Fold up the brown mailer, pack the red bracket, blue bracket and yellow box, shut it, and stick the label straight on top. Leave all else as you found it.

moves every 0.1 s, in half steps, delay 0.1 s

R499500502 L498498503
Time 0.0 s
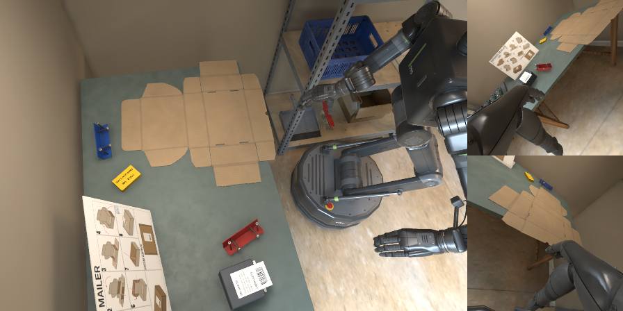C562 R602765438500600500401500511096t515488623i521606624m504606625r487607622l472604602e655767489 L640740301500600500599500489096t515512623i521394624m504394625r487393622l472396602e718738324

B502502501
B508508503
B516516507
B525525510
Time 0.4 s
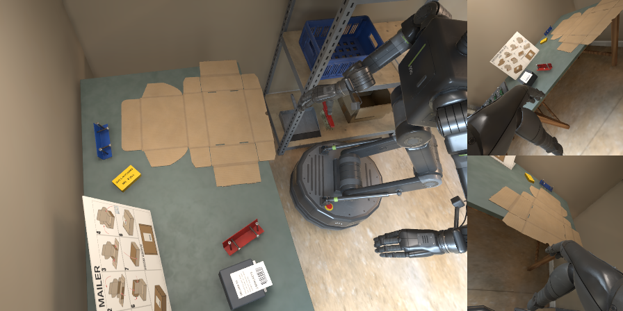C562 R601765436499600500401499511096t515488623i521606624m504606625r487607622l472604602e654767488 L639740300499600500599501490096t515512623i521394624m504394625r487393622l472396602e717738323

B532533514
B539539516
L497500498 B543543518
B547548519
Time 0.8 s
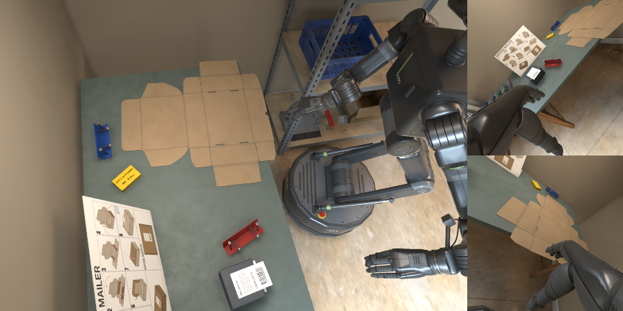C562 R585765419500600500400500507096t515488623i521606624m504606625r487607622l472604602e638767476 L629741285500600500600500493096t515512623i521394624m504394625r487393622l472396602e708738313

B548550521
B549550521
B549551521
B546548519
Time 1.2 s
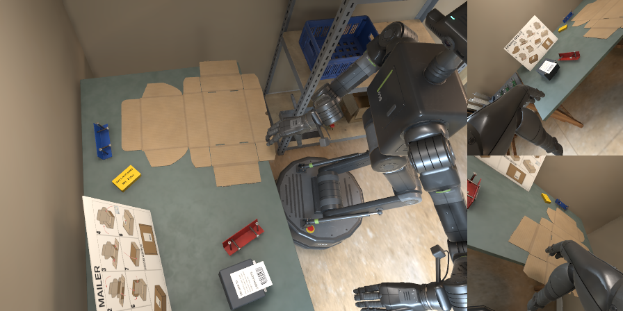C562 R565765395500600500400500501096t515488623i521606624m504606625r487607622l472604602e615767454 L617740263499600500600501499096t515512623i521394624m504394625r487393622l472396602e693738296

B543544518
B539539517
B533533514
B526526511
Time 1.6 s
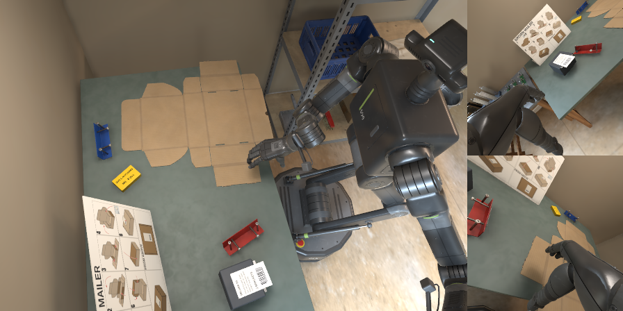C562 R548766372500600500400500496096t515488623i521606624m504606625r487607622l472604602e595767434 L606741244500600500600500504096t515512623i521394624m504394625r487393622l472396602e682738280

B517517507
B509509504
hold
hold
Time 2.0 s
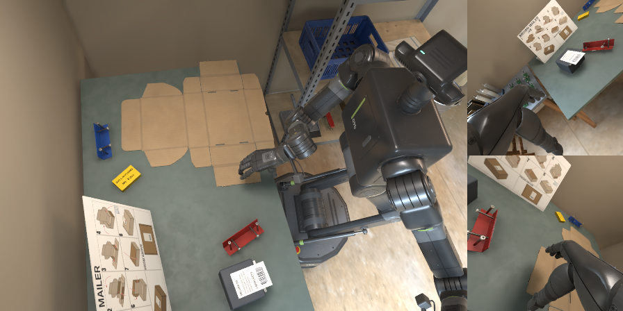C562 R542766364500600500400500494096t515488623i521606624m504606625r487607622l472604602e586767425 L603741236500600500600500506096t515512623i521394624m504394625r487393622l472396602e676738273

R500498503
hold
hold
hold
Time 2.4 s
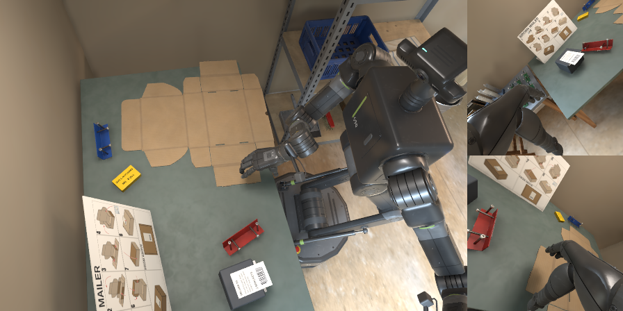C562 R543765365500600500400500494096t515488623i521606624m504606625r487607622l472604602e586767425 L604740237499600500600501506096t515512623i521394624m504394625r487393622l472396602e676738273

hold
hold
hold
hold
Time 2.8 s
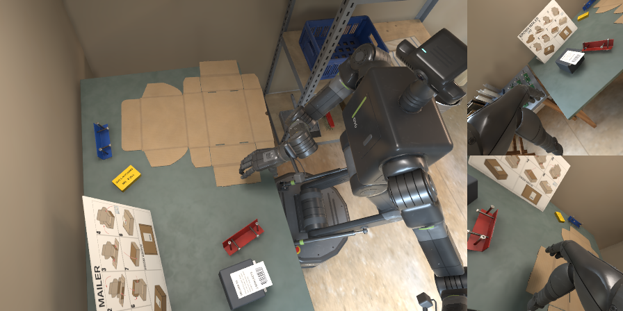C562 R543765365500600500400500494096t515488623i521606624m504606625r487607622l472604602e586767425 L603740237499600500600501506096t515512623i521394624m504394625r487393622l472396602e676738273

hold
R499492502e494490501 L499492502
R499478502e491474506 L499478502e486496499
R498462503e487452511 L498460503e478486499
R496456502e484442515 L496454502e477480498
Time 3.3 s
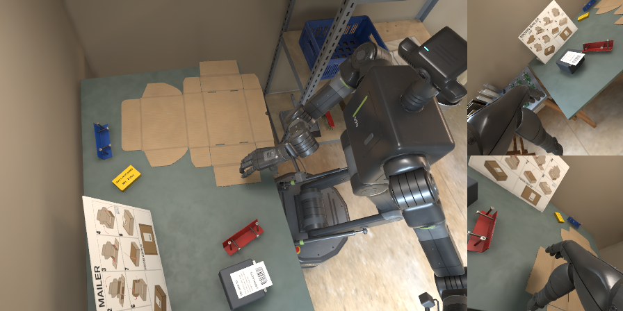C562 R543763365500600500400500494096t515488623i521606624m504606625r487607622l472604602e585765425 L604738237499600500600501506096t515512623i521394624m504394625r487393622l472396602e676737272

R496462502e481446516 L496460502e483476500
R499480502e485466511 L497476500e484490501
R499494502 Le488502499
hold
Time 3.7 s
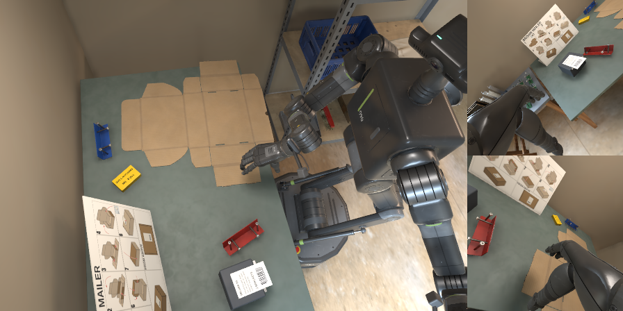C562 R543757365500600500400500494096t515488623i521606624m504606625r487607622l472604602e582755428 L603732237499600500600501506096t515512623i521394624m504394625r487393622l472396602e672734272

hold
L498496503
hold
L498498503
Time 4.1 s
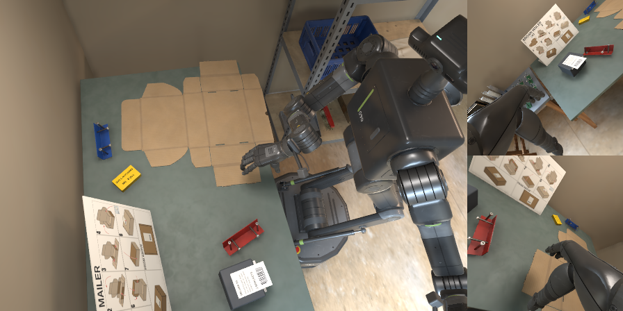C562 R543757365500600500400500494096t515488623i521606624m504606625r487607622l472604602e581755428 L603732237499600500600501506096t515512623i521394624m504394625r487393622l472396602e671734272

L496500502
L492502504502500501500
L486504505505498504500
L480506507508498506500e485514504
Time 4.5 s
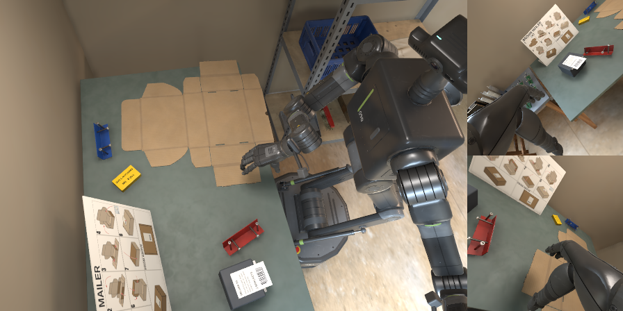C562 R543757365500600500400500494096t515488623i521606624m504606625r487607622l472604602e581755428 L603732237499600501600501506096t515512623i521394624m504394625r487393622l472396602e671735272

L474510508511496505500e478518503
L467512511512496507500e473522503
L461514513514496508500e470524503
L454516516516496509500e465526504
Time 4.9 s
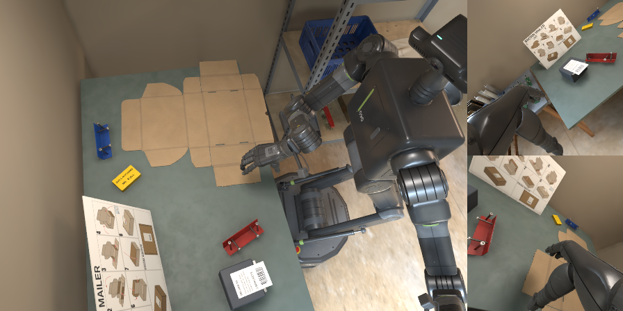C562 R543757365500600500400500494096t515488623i521606624m504606625r487607622l472604602e582755428 L599734238495600507600504509096t515512623i521394624m504394625r487393622l472396602e667737273

L447514518519496511500e459528505
L437516521521496513500e452530507
L428514527523498512500e445530507
L422510529523498512500e440528508
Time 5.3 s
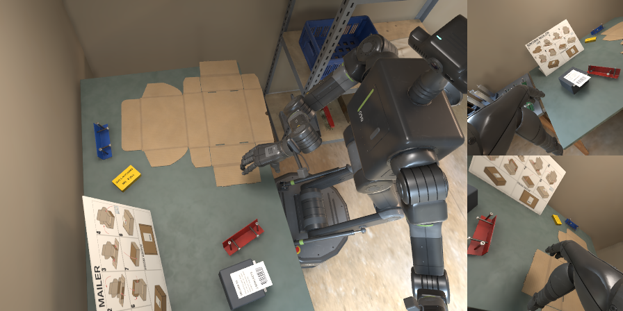C562 R543757365500600500400500494096t515488623i521606624m504606625r487607622l472604602e582755428 L588737242488597519599510512096t515512623i521394624m504394625r487393622l472396602e660743273

L414506536528498513500e432530508
L406500540528498513500e427528508
L400496545528500513500e421524509
L393486551528502513500e415520512
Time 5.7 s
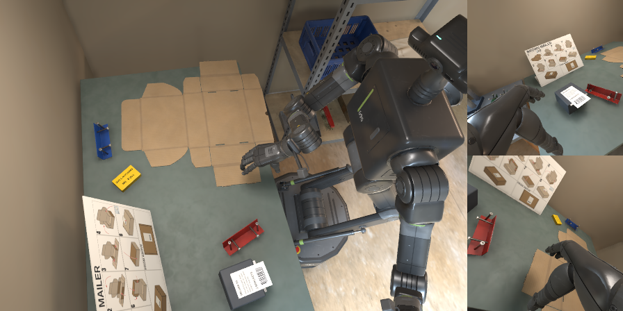C562 R543757365500600500400500494096t515488623i521606624m504606625r487607622l472604602e582755428 L570739250479590538597516516096t515512623i521394624m504394625r487393622l472396602e647748275

L387478559528504513500e409516513
L382468567528506513500e402510512
L379460577527508510500e398502514
L377452591527512507500e394494516
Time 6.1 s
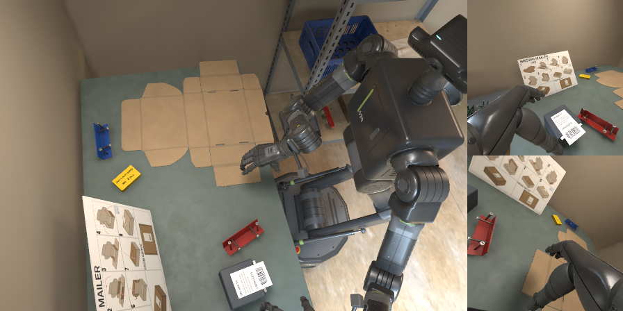C562 R543757365500600500400500494096t515488623i521606624m504606625r487607622l472604602e582755428 L547734261473579555596521516096t515512623i521394624m504394625r487393622l472396602e629751277

L375446609525514503500e391486520
L381448626518516499500e396482520
L391452638512518494500
L406462649507520490500
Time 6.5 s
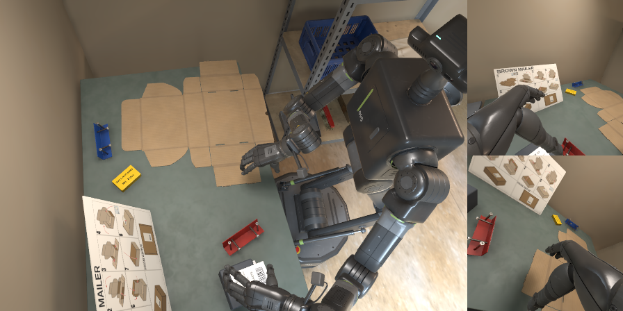C562 R542757365500600500400500494096t515488623i521606624m504606625r487607622l472604602e582755428 L524724283479570568598520509096t515512623i521394624m504394625r487393622l472396602e609749280

L423470652503520490500e422474525
L439478658497520488500e429472525
L452482656492520487500e435470524
L463486659489518487500e435466527
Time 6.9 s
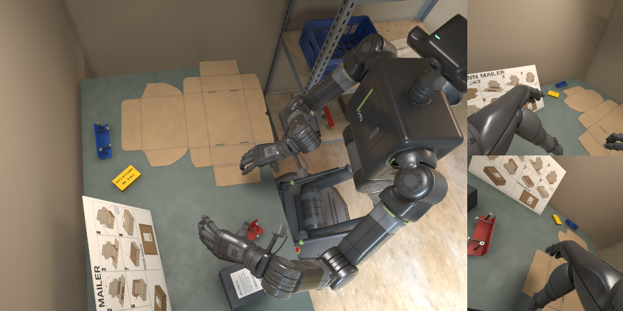C562 R542757365500600500400500494096t515488623i521606624m504606625r487607622l472604602e582755428 L510719308493570571599513497096t515512623i521394624m504394625r487393622l472396602e592744284

L472488656485516489500e438464527
L483492651483514490500e444462526
L492496643482512491500e447460525
L499502636479512495500e449458525
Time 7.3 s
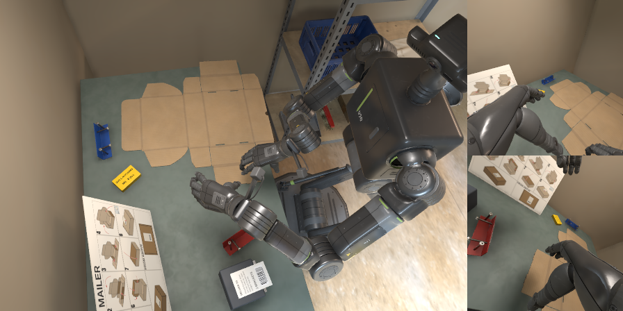C562 R542757365500600500400500494096t515488623i521606624m504606625r487607622l472604602e582755428 L504717341508577563599503483096t515512623i521394624m504394625r487393622l472396602e579736289

L505508625478510496500e452456525
L511512617477508498500e455454524
L513514604476506499500e459452522
L515518595474504501500e461450523
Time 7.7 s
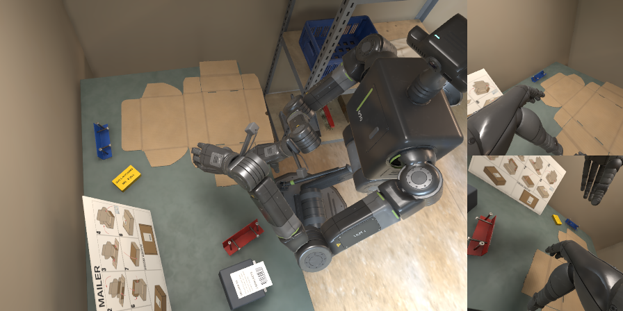C562 R542757365500600500400500494096t515488623i521606624m504606625r487607622l472604602e582755428 L504719364514585550597497477096t515512623i521394624m504394625r487393622l472396602e570727294

L516522583473504503500e465450521
L517526572475502504500e469452522
L515528558475502507500e473454520
L513528549475500507500e476454519
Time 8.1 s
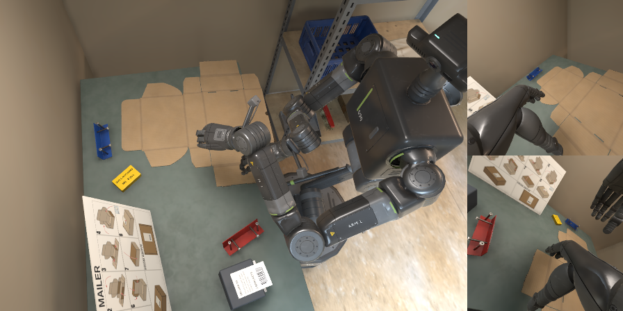C562 R542757365500600500400500494096t515488623i521606624m504606625r487607622l472604602e582755428 L507725379514593534597494476096t515512623i521394624m504394625r487393622l472396602e563718298

L512528541477500508500e477456518
L509528532480498507500e481458516
L508528523480498507500e484462515
L505524516481498509500e486460512
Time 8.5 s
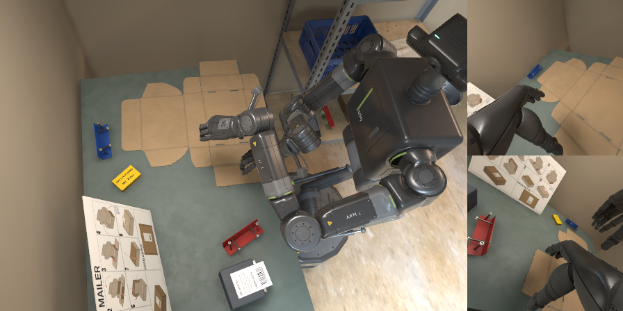C562 R542757365500600500400500494096t515488623i521606624m504606625r487607622l472604602e582755428 L508731386510598519597495477096t515512623i521394624m504394625r487393622l472396602e558709302

R502498501 L502524511481498509500e488466513
L501520506484498508500e490470510
L500518503485498507500e492474511
L502516501488498506500e493476510
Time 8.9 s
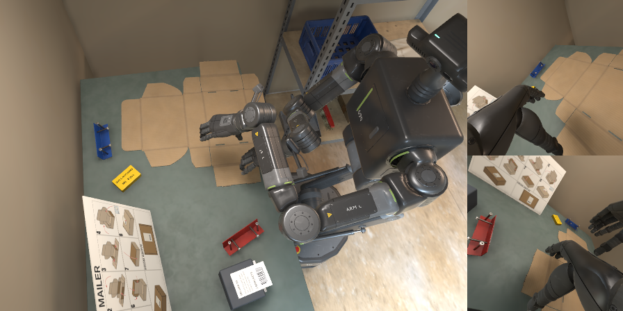C562 R542757365500600500400500494096t515488623i521606624m504606625r487607622l472604602e582755428 L508736387504600507598497479096t515512623i521394624m504394625r487393622l472396602e556703304

L499512502491498506500e495480506
L500508500494498505500e496484505
L500504500495500504500e496486505
L503504500496500502500
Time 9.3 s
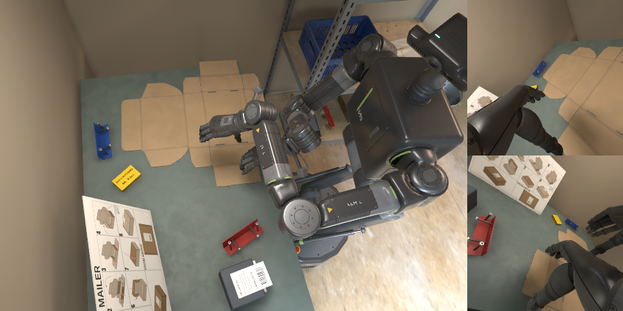C562 R542757365500600500400500494096t515488623i521606624m504606625r487607622l472604602e582755428 L507738387501600502598500480096t515512623i521394624m504394625r487393622l472396602e555698305

hold
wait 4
L502496501
hold
hold
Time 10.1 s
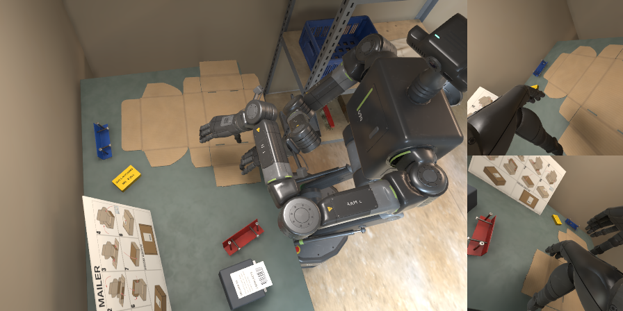C562 R542757365500600500400500494096t515488623i521606624m504606625r487607622l472604602e582755428 L508739387500600500598500480096t515512623i521394624m504394625r487393622l472396602e554698306

hold
hold
L503496502e497466498
Le495436496
Le497418498
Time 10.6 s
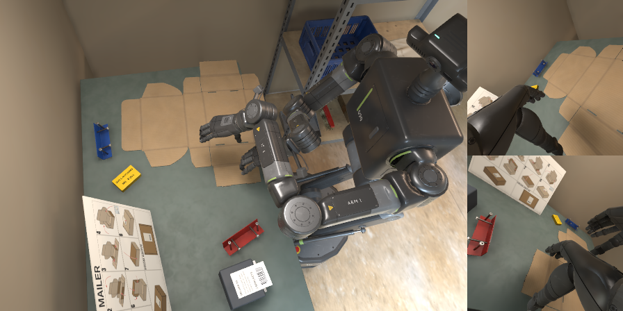C562 R542757365500600500400500494096t515488623i521606624m504606625r487607622l472604602e582755428 L508739387500600500598500480096t515512623i521394624m504394625r487393622l472396602e554696306

Le499418504
Le501420508
Le504422515
Le508420516
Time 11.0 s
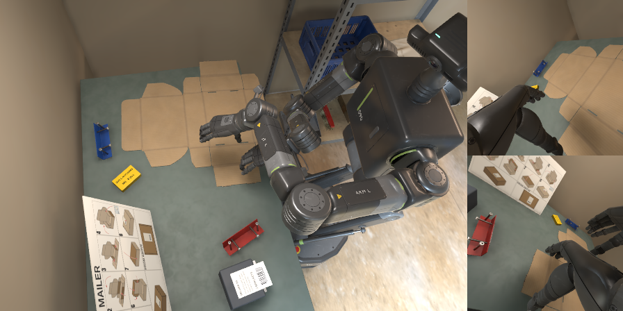C562 R542757365500600500400500494096t515488623i521606624m504606625r487607622l472604602e582755428 L508739387500600500598500480096t515512623i521394624m504394625r487393622l472396602e554680306

L503498500e509432519
hold
hold
hold
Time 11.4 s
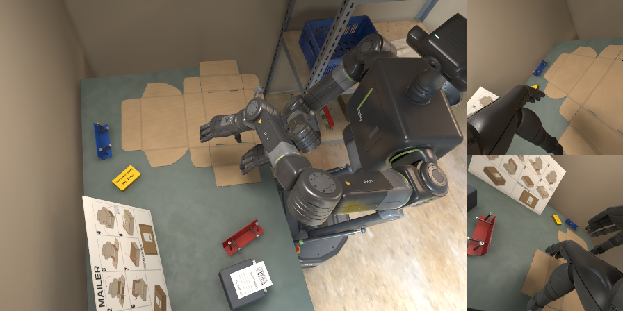C562 R542757365500600500400500494096t515488623i521606624m504606625r487607622l472604602e581755428 L508739387500600500598500480096t515512623i521394624m504394625r487393622l472396602e555668309

hold
R502502507 L502498501m500501500r500501500
R499516539t500505501i500495501m500495500r500495500l500497502 Lt500496501i500505501m500505500r500505500l500503502
R494532575 Lr500505500
R492544598t500504501i500495501m500495500r500495500l500497502 Lt500496501i500505501m500505500r500505500l500503502
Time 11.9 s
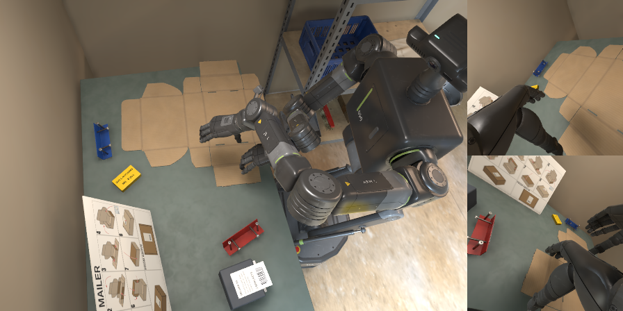C562 R542758367500600500400500494096t515489623i521604625m504605625r487605622l472604603e582756430 L508739387500600500598500480096t515511623i521396625m504396625r487395622l472396603e555668309

R492546603t500505501m500499500l500498501 Lt500495501m500501500l500502501
R491546600t500509502i500496501m500499500e541508610 Lt500491502i500504501m500501500
R491546600t500502500i500499500 Lt500498500i500501500
R492544598t500497499i500501499m500498500 Lt500496501i500502500m500502500
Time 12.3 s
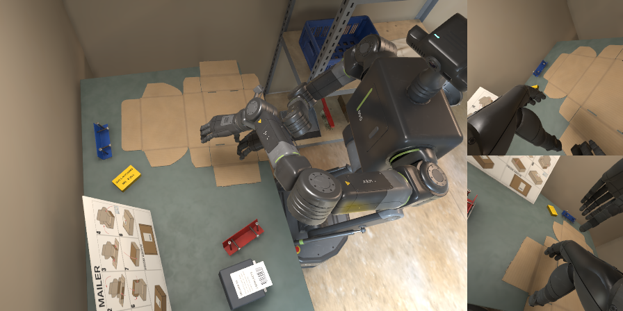C562 R540767386500600500400500494088t515497625i521599626m504601625r488600622l472600605e589759450 L508739387500600500598500480089t515504625i521401626m504399625r488400622l472400605e555668309

R493540591500500500500i500502499 Lt500504499i500498499m500501500
R497526562m500499500
R500510527
hold
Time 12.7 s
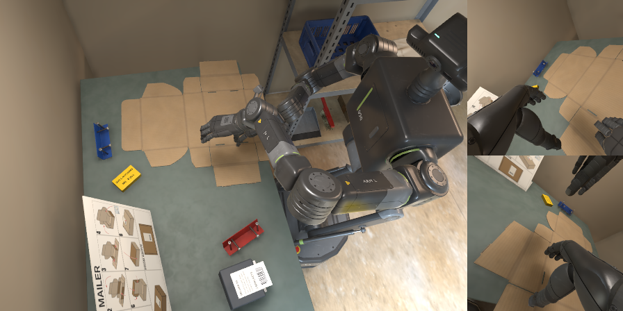C562 R538775403500600500400500494090t515494624i521599625m504599625r488600622l472600605e598758468 L508739387500600500598500480089t515505625i521401625m504401625r488400622l472400605e555668309

hold
hold
hold
hold
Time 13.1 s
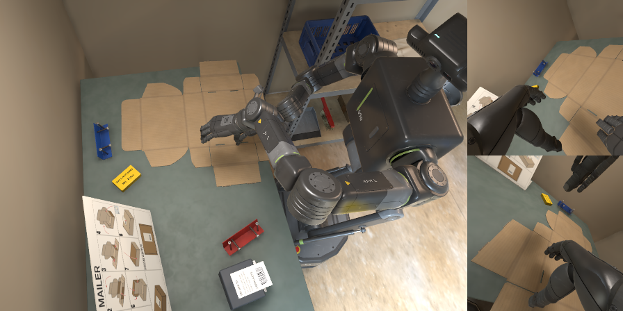C562 R538775403500600500400500494090t515494624i521599625m504599625r488600622l472600605e598758468 L508739387500600500598500480090t515506624i521401625m504401625r488400622l472400605e555668309

R502498497
hold
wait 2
R502498501
R496498505
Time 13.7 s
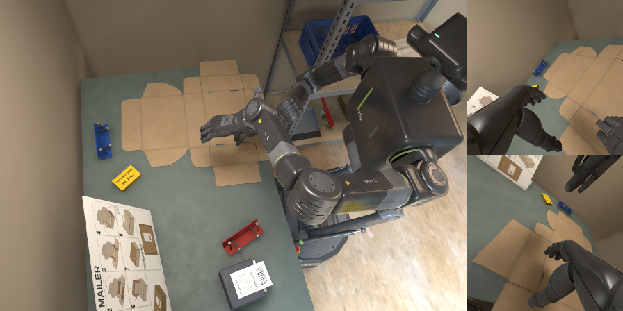C562 R538775403500600500400500494090t515494624i521599625m504599625r488600622l472600605e598758468 L508739387500600500598500480090t515506624i521401625m504401625r488400622l472400605e555668309

R483498517504500501500
R461498533512500501500e486494502
R440496555518500499500e482492501
R420494578521500498500e477490501
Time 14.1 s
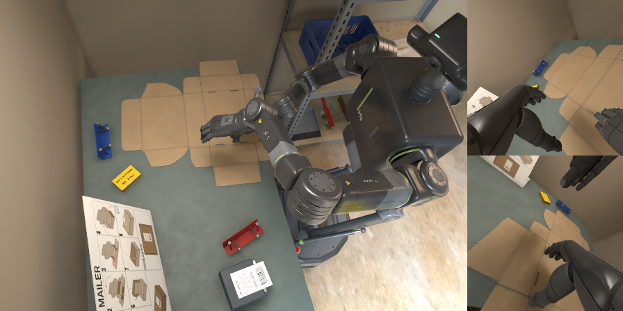C562 R533775408500600505400500494090t515494624i521599625m504599625r488600622l472600605e597757469 L508739387500600500598500480090t515506624i521401625m504401625r488400622l472400605e555668309

R407490600524500495500e473486503
R400488623525500493500e469484505
R398480643524500491500e466480505
R406476659522498487500e464478508
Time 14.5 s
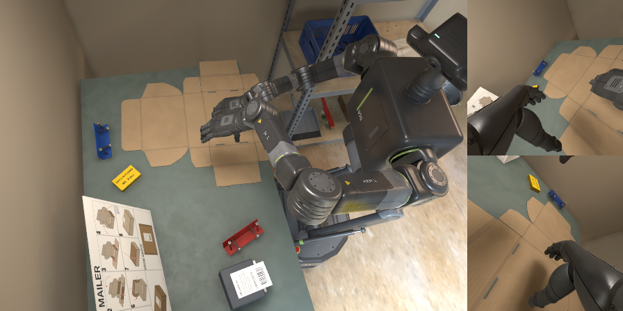C562 R514773429504598520400505494090t515494624i521599625m504599625r488600622l472600605e592755469 L508739387500600500598500480090t515506624i521401625m504401625r488400622l472400605e555668309

R415472673519496484500e462474507
R430474677510494483500e462472507
R445478676503492482500e464470508
R463482672496488485500e463470510
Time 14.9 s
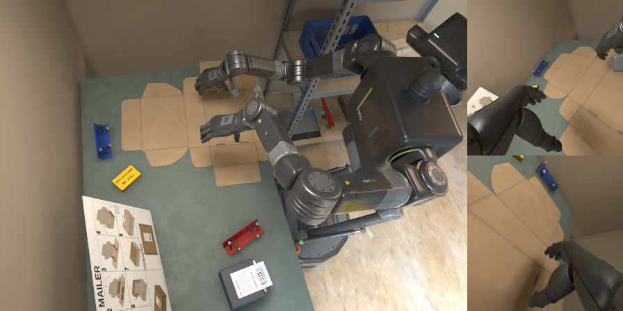C562 R500770458513595530402516493090t515494624i521599625m504599625r488600622l472600605e584750470 L508739387500600500598500480090t515506624i521401625m504401625r488400622l472400605e555668309

R479490653489482487500e467470508
R491498637484480491500e468470509
R498506615481476496500e471470509
R504514592479476502500e474472508
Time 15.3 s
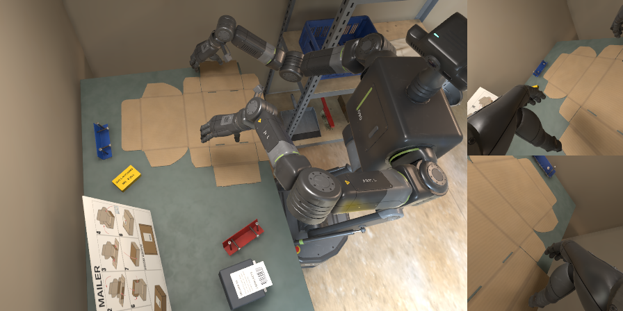C562 R494768491520595523405525480090t515494624i521599625m504599625r488600622l472600605e577744472 L508739387500600500598500480090t515506624i521401625m504401625r488400622l472400605e555668309

R505514568478476506500e478474506
R503516547478476509500e479476505
R502516531482478511500e482480504
R499514519483482513500e488484503
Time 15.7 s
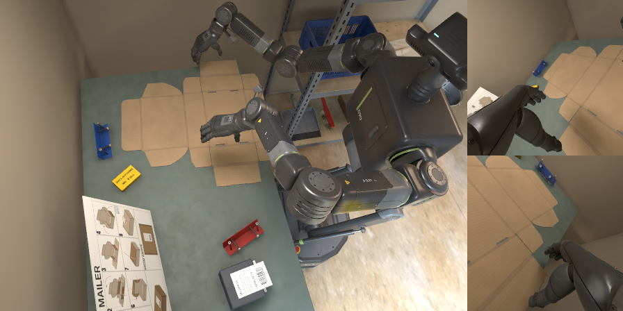C562 R494772504514599511409517461090t515494624i521599625m504599625r488600622l472600605e573739473 L508739387500600500598500480090t515506624i521401625m504401625r488400622l472400605e555668309

R500508510487486511500e490486503
R500506503491490508500
hold
R501498498
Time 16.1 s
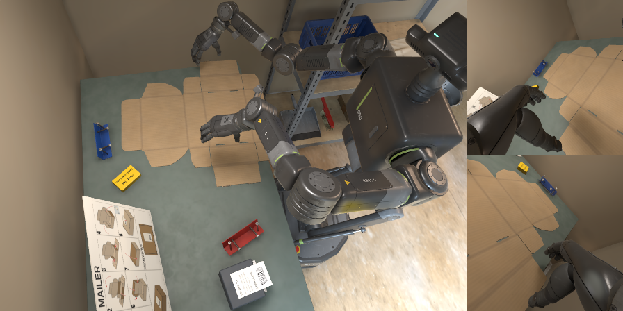C562 R493774506506600503412507452090t515494624i521599625m504599625r488600622l472600605e571736474 L508739387500600500598500480090t515506624i521401625m504401625r488400622l472400605e555668309

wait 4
R503494500
hold
hold
hold
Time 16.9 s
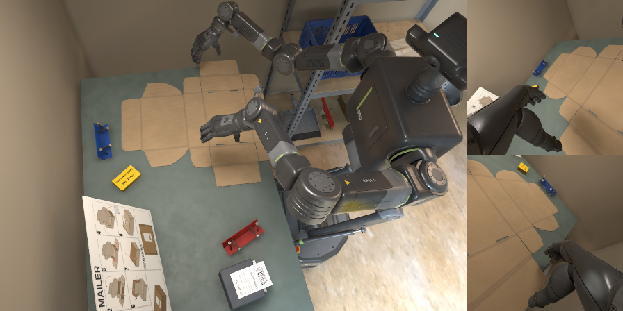C562 R493774506506600503412507452090t515494624i521599625m504599625r488600622l472600605e571736474 L508739387500600500598500480090t515506624i521401625m504401625r488400622l472400605e555668309

hold
L503498500
L505502504500502500500e496514502
L508508513500506500500e493528502
L512516521502510501500e490544503
L514520528502514501500e489556505
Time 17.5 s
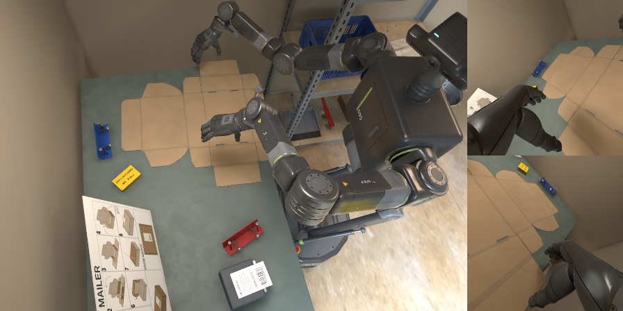C562 R493774506506600504412507452090t515494624i521599625m504599625r488600622l472600605e571736474 L508740389500600500598500478090t515506624i521401625m504401625r488400622l472400605e555670309

L518522533503516502500e490570503
L517524535504516501500e492584504
L515526533506514502500e496598505
L513528527506512502500e502608504
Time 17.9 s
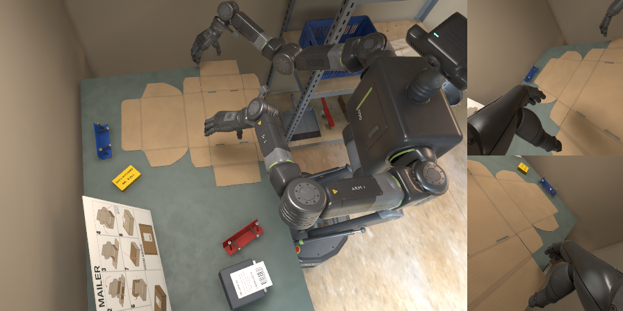C562 R493774506506600503412507452090t515494624i521599625m504599625r488600622l472600605e571736474 L511745396500600502595501468090t515506624i521401625m504401625r488400622l472400605e553683309

L510528520505510504500e509612504
L505532511505506504500e518618506
L500536500e528618506
L496540485503496500500e536618504
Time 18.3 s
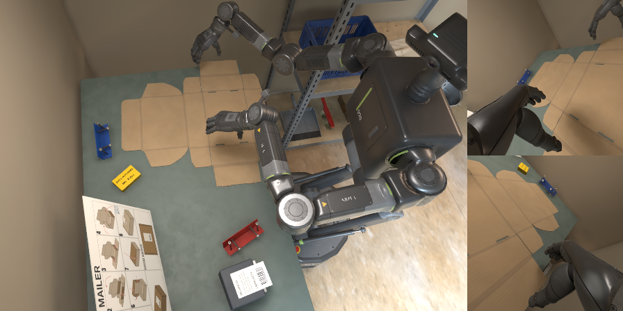C562 R493774506506600503412507452090t515494624i521599625m504599625r488600622l472600605e571736474 L512751400498600505593504463090t515506624i521401625m504401625r488400622l472400605e554704310

L496546472501492498500e545614503
L495552459500490497500e552608503
L497556450497488498500e555596503
L500560443494486495500e556586504
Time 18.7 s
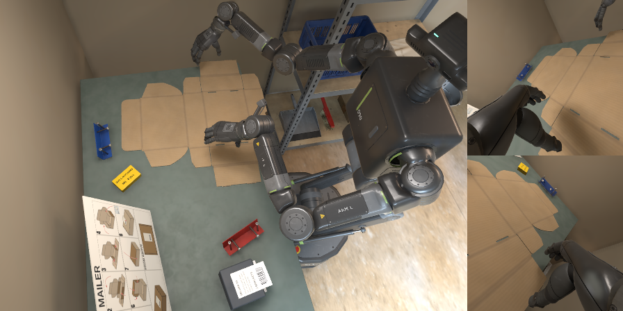C562 R493774506506600503412507452090t515494624i521599625m504599625r488600622l472600605e571736474 L511760394499600506595502467091t515506624i521401625m504401625r488400622l472400605e562726311

L503558442493486492500e554574505
L506554445493488492500e551562505
L509550450493488492500e544550505
L511538458492490494500e535536503
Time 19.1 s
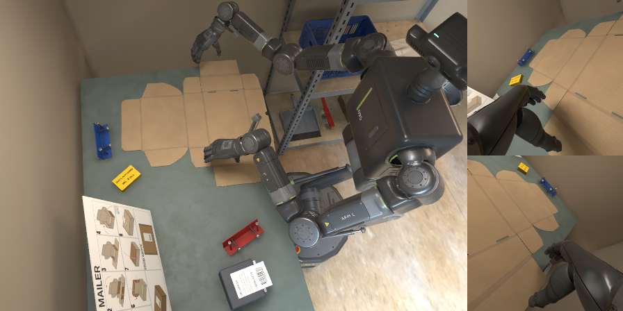C562 R493774506506600503412507452090t515494624i521599625m504599625r488600622l472600605e571736474 L511772383504600502597496476091t515506624i521401625m504401625r488400622l472400605e573741311

L508528469e525524503
L506514482497498498500e513512502
hold
hold
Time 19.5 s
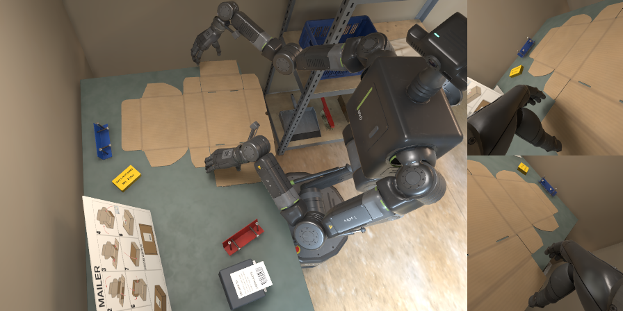C562 R493774506506600503412507452090t515494624i521599625m504599625r488600622l472600605e571736474 L512777378507600499598493480091t515506624i521401625m504401625r488400622l472400605e579747311

hold
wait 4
R498520496 L498516496
R496544495 L495536494
R495562494 L493550492500498500500
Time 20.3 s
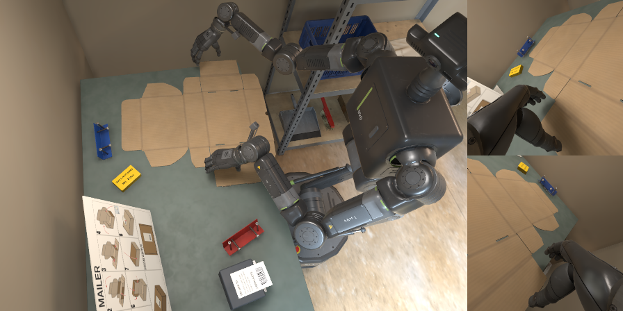C562 R493777506506600503412507452090t515494624i521599625m504599625r488600622l472600605e571736474 L512779378507600498598493480091t515506624i521401625m504401625r488400622l472400605e579747311

R495558494 L495546494
R496538495 L498530496
L500512497502500501500
hold
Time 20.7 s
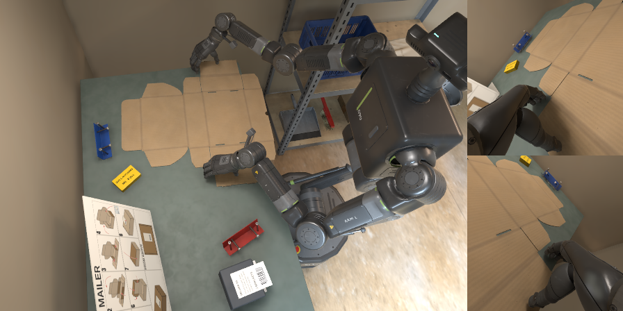C562 R491787505506600503412507452090t515494624i521599625m504599625r488600622l472600605e571736474 L511787377507600498598493481091t515506624i521401625m504401625r488400622l472400605e581749312

hold
hold
R503500500 L501500498
R501504498 L501504498
R501508498 L503508500
